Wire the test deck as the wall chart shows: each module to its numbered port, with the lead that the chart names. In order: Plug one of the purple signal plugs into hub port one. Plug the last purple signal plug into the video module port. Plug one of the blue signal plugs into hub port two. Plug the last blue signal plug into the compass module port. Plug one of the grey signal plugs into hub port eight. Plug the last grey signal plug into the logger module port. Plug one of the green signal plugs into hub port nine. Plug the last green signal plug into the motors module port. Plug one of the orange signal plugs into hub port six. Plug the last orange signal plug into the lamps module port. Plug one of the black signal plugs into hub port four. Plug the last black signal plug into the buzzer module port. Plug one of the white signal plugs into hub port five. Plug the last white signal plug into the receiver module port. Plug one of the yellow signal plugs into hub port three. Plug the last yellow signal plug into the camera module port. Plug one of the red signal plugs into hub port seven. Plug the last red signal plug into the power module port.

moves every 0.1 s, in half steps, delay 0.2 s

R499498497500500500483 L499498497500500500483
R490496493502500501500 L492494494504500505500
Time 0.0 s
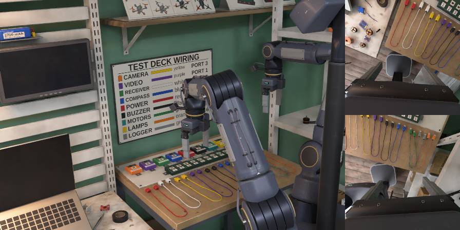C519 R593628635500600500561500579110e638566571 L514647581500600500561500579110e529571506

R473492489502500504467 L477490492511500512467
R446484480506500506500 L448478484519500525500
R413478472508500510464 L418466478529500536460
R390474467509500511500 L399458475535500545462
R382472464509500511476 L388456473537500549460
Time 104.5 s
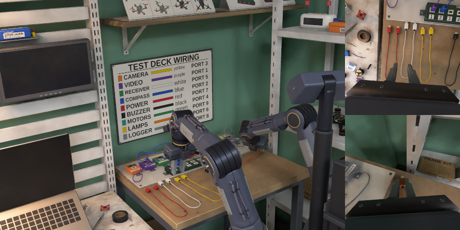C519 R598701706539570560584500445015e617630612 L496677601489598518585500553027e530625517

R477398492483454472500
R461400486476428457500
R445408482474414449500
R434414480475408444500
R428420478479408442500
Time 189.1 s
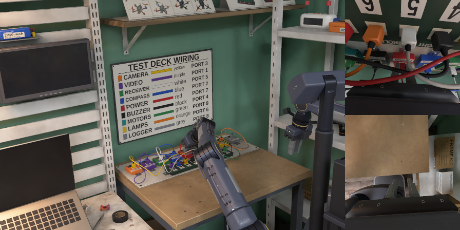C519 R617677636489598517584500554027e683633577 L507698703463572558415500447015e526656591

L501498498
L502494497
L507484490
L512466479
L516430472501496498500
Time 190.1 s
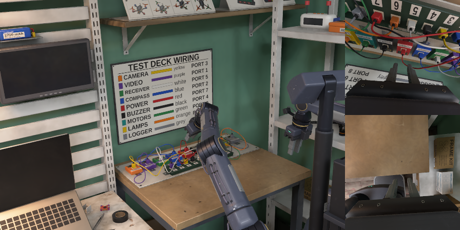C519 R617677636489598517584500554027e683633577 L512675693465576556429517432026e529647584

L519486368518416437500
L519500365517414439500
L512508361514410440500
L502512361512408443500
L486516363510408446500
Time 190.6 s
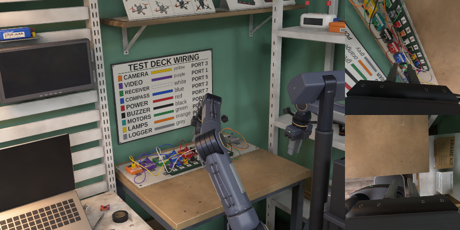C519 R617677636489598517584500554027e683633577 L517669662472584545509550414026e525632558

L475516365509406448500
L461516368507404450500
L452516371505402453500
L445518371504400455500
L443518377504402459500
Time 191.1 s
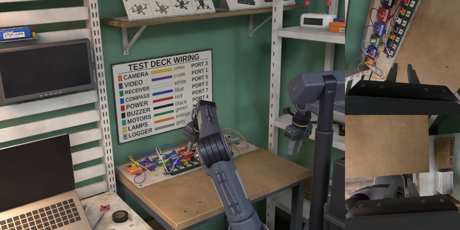C519 R617677636489598517584500554027e683633577 L509673629479592533586533461026e526626532

L444516390501400462500
L452512407499404466500
L464508432496418473500
L477506455498440482500
L492502480498468492500
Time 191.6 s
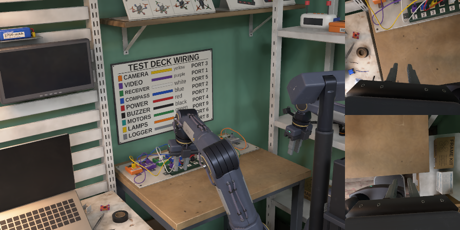C519 R617677635489598517584500554027e683633577 L497677603488597520591503541026e529626518

hold
hold
L500500500
hold
hold
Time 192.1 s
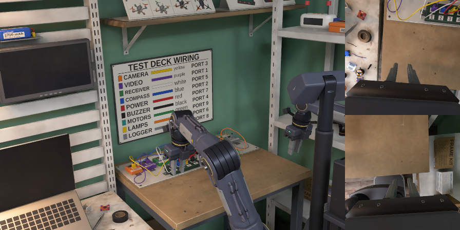C519 R617677636489598517584500554027e683633577 L496677601489598518585500553026e529626517

L500500500
hold
L500500500
hold
hold
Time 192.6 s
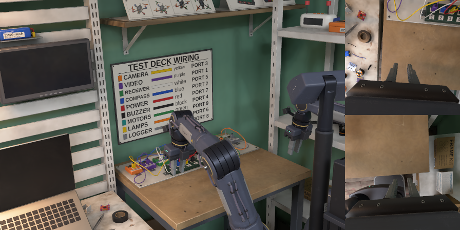C519 R617677635489598517584500554027e683633577 L496677601489598518585500553026e529626517

done
